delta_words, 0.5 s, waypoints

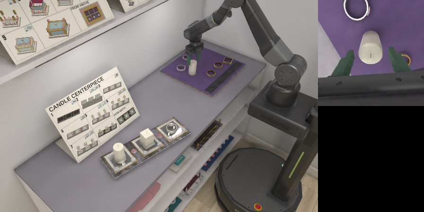R 210 1002 1484, 0 100 0, 80 0 60, 66. Base. Camera 1107, 0 68 73, 100 1 0

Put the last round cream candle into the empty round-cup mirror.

R down 16 near 1 tipaway 0 B500500500
